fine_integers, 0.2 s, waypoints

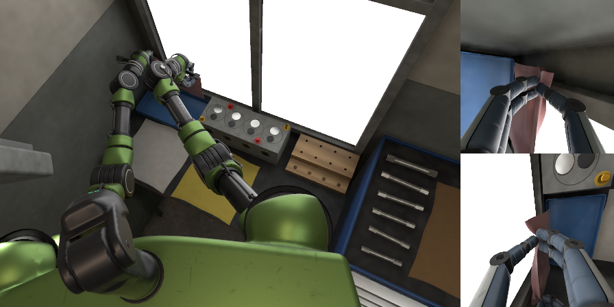R 800 -51 207, 31 -22 -93, -76 53 -38, 0, tips 0 -6 146, 12 7 148, -12 8 148. L 902 95 206, 64 -13 -76, 64 -45 62, 0, tips 0 5 145, 12 -6 146, -12 -5 146. Base. Camera -48 -148 1247, 44 0 -90, -15 -99 -7
79952,-5062,20740,-13445,25919,-5067,0,0,-623,14631,1152,703,14758,-1152,785,14766,90244,9538,20579,22355,12891,7131,0,0,530,14484,1152,-593,14638,-1152,-521,14648,0,0,0

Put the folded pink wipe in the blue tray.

80009,-5163,15902,-13455,25932,-5065,28,0,1790,13287,1152,-1193,13832,-1152,-1182,13793,90343,9585,15772,22351,12903,7141,0,0,-1552,13281,1151,1071,13843,-1152,1153,13795,-76,-26,0
